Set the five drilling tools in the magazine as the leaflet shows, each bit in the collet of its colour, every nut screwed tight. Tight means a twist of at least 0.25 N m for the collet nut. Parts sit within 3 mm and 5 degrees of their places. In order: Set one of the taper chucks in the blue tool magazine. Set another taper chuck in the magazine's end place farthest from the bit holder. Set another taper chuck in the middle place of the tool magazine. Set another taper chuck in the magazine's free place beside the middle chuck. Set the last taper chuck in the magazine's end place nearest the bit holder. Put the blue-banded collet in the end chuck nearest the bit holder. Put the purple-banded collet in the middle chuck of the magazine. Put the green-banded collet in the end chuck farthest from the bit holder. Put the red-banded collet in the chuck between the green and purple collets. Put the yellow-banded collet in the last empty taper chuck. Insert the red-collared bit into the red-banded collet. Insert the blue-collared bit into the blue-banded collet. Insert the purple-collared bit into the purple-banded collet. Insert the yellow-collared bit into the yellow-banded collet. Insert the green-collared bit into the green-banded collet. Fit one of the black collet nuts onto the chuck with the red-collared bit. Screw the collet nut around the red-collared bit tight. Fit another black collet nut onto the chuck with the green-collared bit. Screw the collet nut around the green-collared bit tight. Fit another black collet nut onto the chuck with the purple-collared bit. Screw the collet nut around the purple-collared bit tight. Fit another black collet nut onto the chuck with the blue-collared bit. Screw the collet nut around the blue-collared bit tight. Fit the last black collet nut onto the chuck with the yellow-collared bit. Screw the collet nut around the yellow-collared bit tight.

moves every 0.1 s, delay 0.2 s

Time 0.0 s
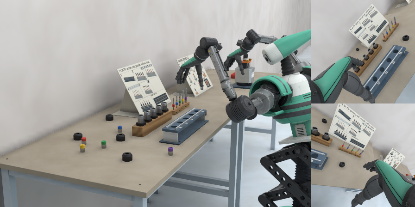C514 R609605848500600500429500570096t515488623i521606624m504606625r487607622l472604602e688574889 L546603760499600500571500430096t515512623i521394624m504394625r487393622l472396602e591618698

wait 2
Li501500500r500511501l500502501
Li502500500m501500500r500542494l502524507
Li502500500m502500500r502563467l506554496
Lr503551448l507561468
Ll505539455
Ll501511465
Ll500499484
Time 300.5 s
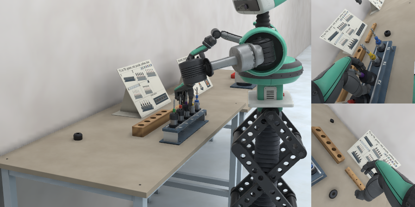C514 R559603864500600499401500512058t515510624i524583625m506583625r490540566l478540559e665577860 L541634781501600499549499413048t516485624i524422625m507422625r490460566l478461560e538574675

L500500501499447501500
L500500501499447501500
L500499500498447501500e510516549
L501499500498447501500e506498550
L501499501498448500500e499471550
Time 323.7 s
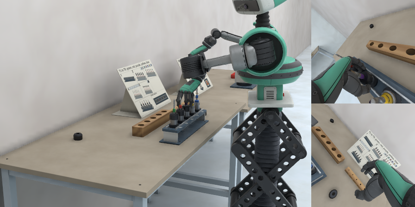C514 R559603864500600499401500512058t515510624i524583625m506583625r490540566l478540559e665577860 L540635782500600501578500563048t515484624i524422626m506422625r490460566l479461559e541577715

hold
hold
Lt500498500i500502500m500501500
L501499501t500495500i500505500m500505500
L501499501500501500500i500505500
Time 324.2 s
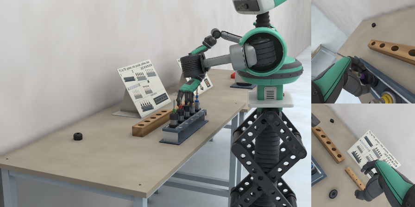C514 R559603864500600499401500512058t515510624i524583625m506583625r490540566l478540559e665577860 L540634781500600500577500564048t515484624i524422626m506422625r490460566l479461559e541576716

Lt500495500i500506500m500504500
Lt500501500i500506500m500504500
L500500499500504500500i500501500m500504500
L500500500500523500500t500499499i500502499m501500500
L501500501501543500500t500488498i499506498m500503499r500499499l500500499e487478474
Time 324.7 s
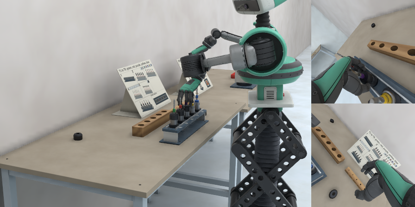C514 R559603864500600499401500512058t515510624i524583625m506583625r490540566l478540559e665577860 L541634782500600500578500562039t515482625i524428626m506428625r490460566l479461559e541575716

L501499500501553499500t501479495i499511497m500508497r500500497l500500497
L501499499500554499500t502474494i499513497m499513496
L501499499500554500500t501476494i499513497r500500497l501499497e491478457
L501499499501555500500t500476494i498514497r500500497l501499498
L501499498501555500500m500512496r500500497l501499498e498480455
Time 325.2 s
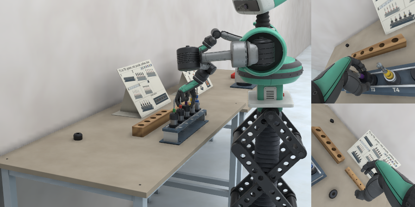C514 R559603864500600499401500512058t515510624i524583625m506583625r490540566l478540559e665577860 L541635782500600499599499485035t517478624i524430625m506428625r490460563l479461557e536567703

L501499498501554500500r500500497l500500498
L501499498501553499500e503478472
L501499498501552499500r500499497l500500498e504466489
L500499499501542499500
L499498499501530500500
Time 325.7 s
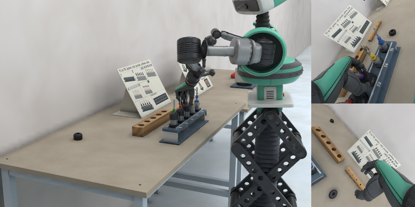C514 R559603864500600499401500512058t515510624i524583625m506583625r490540566l478540559e665577860 L542635782500600499540499409034t516478624i524430625m505428625r491460559l479460554e535555683

L498498500501524500500r499499499l500499499
L498498500501522500500e499506499
L498499500501524500500e496536487
L499500499500530500500r500499499l500499499e497555483
L499499499500535499500e500557493
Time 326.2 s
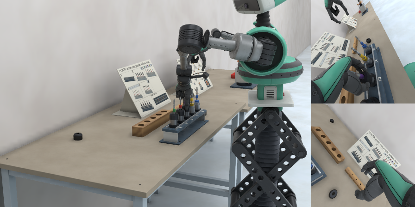C514 R560604864500600499401500512058t515510624i524583625m506583625r490540566l478540559e665577860 L542635781499600499487499401034t516478624i524430625m506428625r490459557l478459552e536544685

L499500499500539499500
L499501499500546500500
L499500499499552500500
L499500499499554499500
L499500500499555499500e505504553
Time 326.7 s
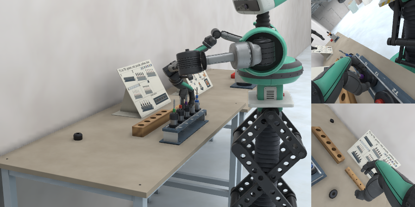C514 R559603864500600499401500512058t515510624i524583625m506583625r490540566l478540559e665577860 L542635781499600500424499435034t516478624i524430625m506428625r490458556l478458551e535568685

L499500500499555500500t499476493r500499499
L500500500499555500500
L500500500499555500500
L500500501499555500500
L501500501499555500500e515502533
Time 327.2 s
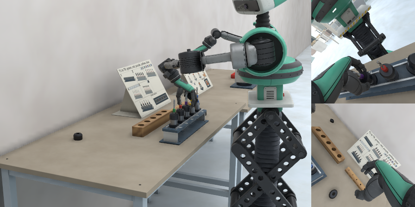C514 R559603864500600499401500512058t515510624i524583625m506583625r490540566l478540559e665577860 L541635781500600501405499530034t515478624i524430625m506428625r490457556l478458551e539571711

L501500500499547500500
L501500500499526500500
hold
L502500500499501501500
hold
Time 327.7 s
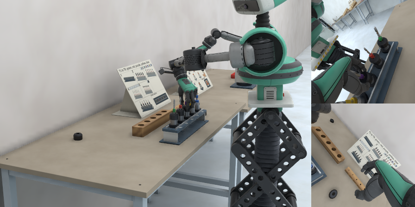C514 R559603864500600499401500511058t515510624i524583625m506583625r490540566l478540559e665577860 L540635781501600501449500586034t515479624i524430625m506429625r490457556l478458551e544571725

Lt499485497i499507498m500507498
Lt500497500i500501500m500501500
L502500500500496500500t500501500i500499500m500499500
L502500500500488500500t500501500i500499500m500498500
L501500500499477500500t500501500i500498500m500498500
L500500499499463500500t500502500i500498500m500497500
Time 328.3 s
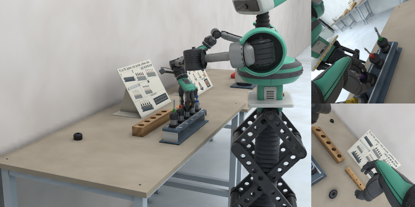C514 R559603864500600499401500512058t515510624i524583625m506583625r490540566l478540559e665577860 L541635781500600501449499586037t516480625i524430625m506428625r490457556l478458551e544571725

L501500499500452500500t500504500i500493500m500496500r500502502l500501502
L501500499500447500500t500504500r500501503l500501503e488510463
L500500499500446500500t500502500i500496500r500502507l501502506
L500500499500447499500l500501504e490508451
L501500499501447499500t500499500m501499500r500501503l500500503
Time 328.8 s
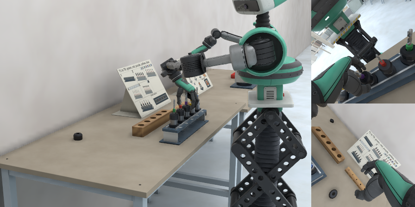C514 R559603864500600499401500512058t515510624i524583625m506583625r490540566l478540559e665577860 L541635781499600500405499532047t515485625i524423626m506423625r490459557l478459552e541576714

L501500500500447500500r500500502l500500502
L501499500500447500500r500500502e499500449
L501499499501447500500
L500499499501448500500r500500502l500500501
L500499500501451500500r500500502
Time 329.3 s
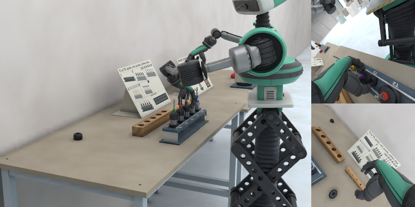C514 R559603864500600499401500512058t515510624i524583625m506583625r490540566l478540559e665578860 L542635781499600499421499439048t515485625i524422626m507422625r490460564l478460558e537578689

L501499501501455500500
L501500500501457500500l501501501e503499486
L501500500500458501500
L501501500499456501500
L500500501500452501500
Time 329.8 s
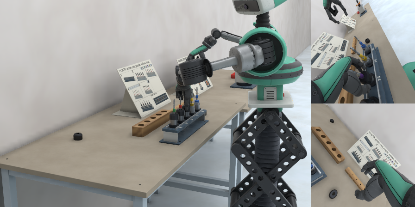C514 R559603864500600499401500512058t515510624i524583625m506583625r490540566l478540559e665578860 L542635781501600499497499400048t515485625i524422626m507422625r490460566l478460559e538575674

L499499501500448501500
L499499501499447501500e503521533
L500500501499447502500
L500500501499447502500e506520547
L500500500499448501500
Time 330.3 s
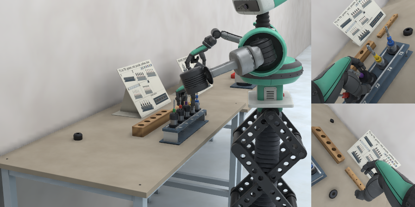C514 R559603864500600499401500511058t515510624i524583625m506583625r490540566l478540559e665577860 L541635781502600500577499436048t515485625i524422626m507422625r490460566l479461559e540585681

L500499500498452501500e512516546
L501500500498454500500e501488545
L500500500498452500500e489452547
L498498499498452501500e491444545
L498496499498468501500e498465528
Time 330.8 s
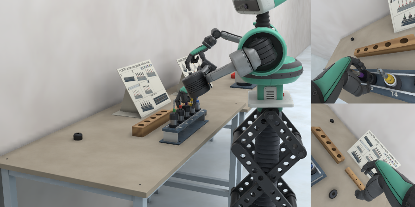C514 R559603864500600499401500512058t515510624i524583625m506583625r490540566l478540559e665577860 L541635782501600501599499514048t515485625i524422626m507422625r490460566l479461559e544591704

L500497499499488500500e500487511
L500499499
hold
Lt500497500i500503500m500503500
L499499500t500495500i500506500m500505500
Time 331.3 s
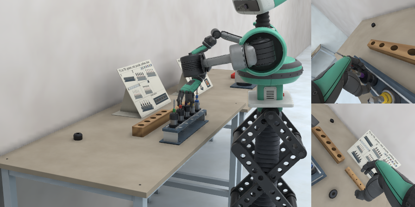C514 R559603864500600499401500511058t515510624i524583625m506583625r490540566l478540559e665577860 L541635782500600500577500563048t515485625i524422626m507422625r490460566l479461559e541576716

L498499500t500495500m500505500
Lt500495500i500506500m500505500
L499500499500501500500t500501500i500506500m500505500
Li500506500m499500500
L500500500500504500500t500489498i499504499m500503499r500500499l500500499
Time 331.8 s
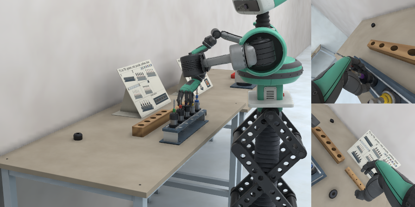C514 R559603864500600499401500512058t515510624i524583625m506583625r490540566l478540559e665577860 L541635782500600500578500563039t515481625i524428626m507427625r490460566l479461559e541575716

L501500500500522500500t501478495i499507498m500507497r500500497l500500498
L501500500500541500500t501478495m500508497l501500497
L500499499500550500500i499508497m500509497r500500497e487477468
L500499499501551499500t501478494i498510497m499510497r500500497l501499497
L500499499501551499500t501476493i498511497m499511496r500500497e491477459
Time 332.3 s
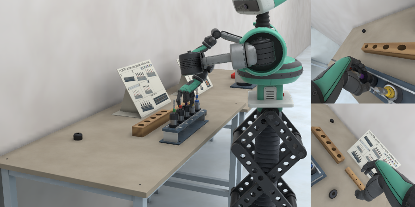C514 R559603864500600499401500512058t515510624i524583625m506583625r490540566l478540559e665577860 L541635782500600500593500536035t516479624i524430626m506428625r490460564l479461558e539572711

L500499499501552500500t500475493i498512497r500500497l500500498
L500499499501552500500r500500497l500500498e497480457
L500498498501552500500t499475493l500500498
L500499498501552500500e502480467
L500499498501550500500t498476493r499499498l500499498
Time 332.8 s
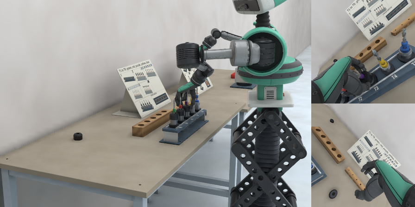C514 R559603864500600499401500512058t515510624i524583625m506583625r490540566l478540559e665577860 L541635782500600499588499453035t517478624i523430625m505429625r491460560l479460554e535561690

L500498499501540500500e503472494
L500498499501529500500
Re501499500 L500498499501524500500m501512496r500499499l500499499e503471510
Re500502500 L499498499501523500500e503479510
L498497500501517500500
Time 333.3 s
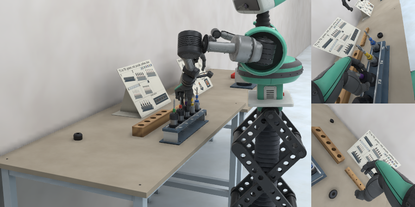C514 R559603864500600499401500511058t515510624i524583625m506583625r490540566l478540559e665577860 L542635781500600499520499402035t516478624i523429625m505428625r490459557l479459551e536548683

L498497500501508500500i499513497r500498499
hold
hold
Lt500480495i498511498m499511497
L500498501500501500500t501473492i498514497m499514496
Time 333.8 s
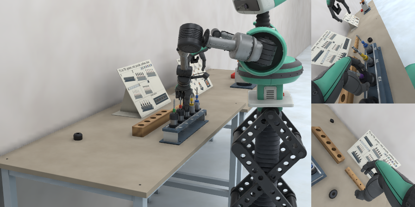C514 R559603864500600499401500511058t515510624i524583625m506583625r490540566l478540559e665577860 L541635781500600500495500400035t515478624i524430625m507428625r490457556l478458551e536543685

L499498501t500476493i498513497m499513496
L499498501500506500500t500481496i499510498m500511497e498512496
Re500501500 L499498500500516500500t500479495i498511497
L500499499500523500500t500475493i498513497m500513496e497537490
L499499500500526500500t500471491i498514496m499514495
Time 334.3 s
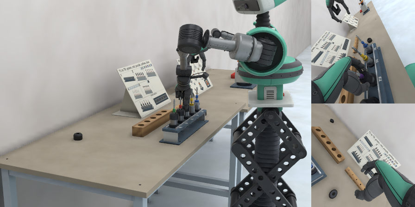C514 R559603864500600499401500512058t515510624i524583625m506583625r490540566l478540559e665578860 L541635781500600500494500400035t515478624i524430626m506428625r490457556l478458551e536545684

L501500499500527500500t500474492i499513496m499513495
L500499500500527500500t500473492i498513496
L500499500500527500500t501472491i498514496m500514495
L500499500500527500500e500511516
L500499500500527500500
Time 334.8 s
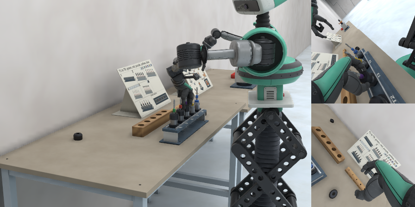C514 R559603864500600499401500512058t515510624i524583625m506583625r490540566l478540559e665578860 L541635781500600500452500412034t515478624i524430625m506428625r490457556l478458551e535562683

L500499500499527500500
L500498500499527500500
L499498501500528500500e501502526
L500498500500528500500
L500498500499527501500t497472491
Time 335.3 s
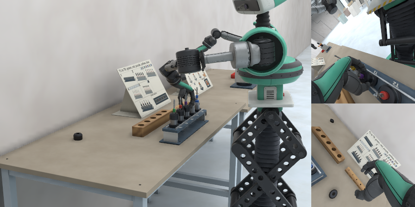C514 R559603864500600499401500512058t515510624i524583625m506583625r490540566l478540559e665577860 L541635781500600500416500446034t516478624i524430625m506428625r490457556l478458551e535568693

L500498500499524501500
L500498500499517501500
L500500500500497500500t493472491
hold
hold
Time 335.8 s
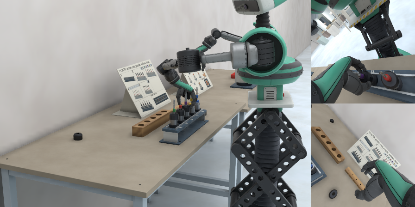C514 R559603864500600499401500512058t515510624i524583625m506583625r490540566l478540559e665578860 L541635782500600500400500491034t520478624i524429625m505429625r490457556l478458551e537569705

hold
L500499501
Lt494473491
L500499500500502500500
L500499500500508500500
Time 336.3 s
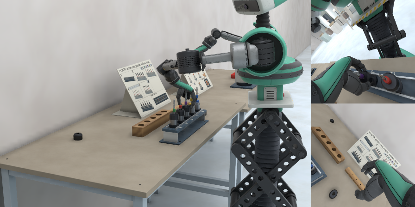C514 R559603864500600499401500511058t515510624i524583625m506583625r490540566l478540559e665578860 L541635781500600501402501483034t518478624i524430625m505429625r490457556l478458551e536569702

L500499501500514500500t493472491
L500499501500516501500
L500499501500514501500e502496516
L500499500500509500500t491472491
hold
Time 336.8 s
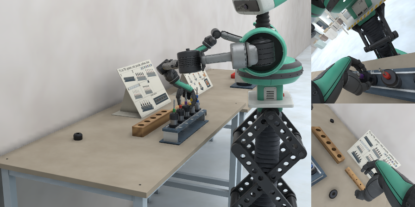C514 R559603864500600499401500512058t515510624i524583625m506583625r490540566l478540559e665578860 L541635781500600501400500498034t519478624i524429625m505429625r490457556l478458551e537570706

Lt490473491
hold
L501499502500503501500
L501499502500509501500t489473491m502514495
L500500501500512500500
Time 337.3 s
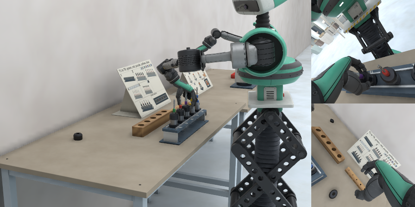C514 R559603864500600499401500511058t515510624i524583625m506583625r490540566l478540559e665578860 L541635781501600501400501505033t518477624i524430625m505428625r490457556l478458551e537569708

L500500502500508500500
Lt488473491i499512497
hold
L501499501500502500500t487473490
hold
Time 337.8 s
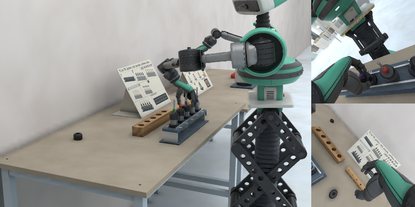C514 R559603864500600499401500511058t515510624i524583625m506583625r490540566l478540559e665578860 L541635781500600501401500515033t519477624i525431625m506428625r490457556l478458551e538569711

L500500501500500500500
hold
Lt492475492i498508498m499517495
hold
Lt496482495i499506499m499513496
Lt498494499i500502500m500505499
L501501503500502500500t500501500i501500500m501500500
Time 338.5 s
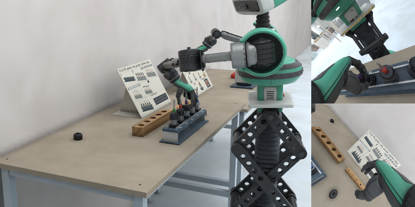C514 R559603864500600499401500512058t515510624i524583625m506583625r490540566l478540559e665578860 L541635781500600500401500515031t513476624i524434625m507426625r490457556l478458551e538569711

Li500499500m500499500
L501499502t498501500i500498500m500498500
L501491501t498501500i499498500m500498500
L501479501t498505500i499493500m500495500r500501501l500501501
L500465501t500511500i499486500m500490500r500501502
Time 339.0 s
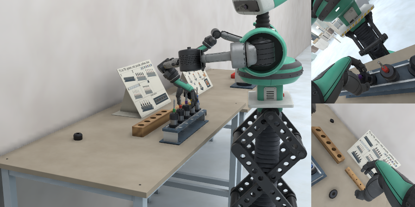C514 R559603864500600499401500512058t515510624i524583625m506583625r490540566l478540559e665578860 L541634781501600500401500516037t514479624i525431625m507424626r490457556l478458551e538569712

L500456500t501510500i499488500m499492500r500502506l500501504e497478496
L499451500t502506500m499497500r500501504l500501504e498475497
L500454500r500503504l501501506e499479499
L500471500i500499500r500502503e500487499
Lr500501503l501501504
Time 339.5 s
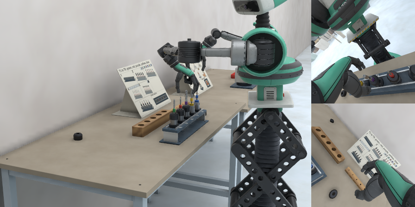C514 R559603864500600499401500512058t515510624i524583625m506583625r490540566l478540559e665578860 L541613782500600500401500517058t514489624i524417625m507415626r490459561l478460555e537560710

Lr500500502l500500502
L500500500r500500502l500500501
Lr500499501
Lr500499501 B500501495
Lr500499501 B499502485
B499504475
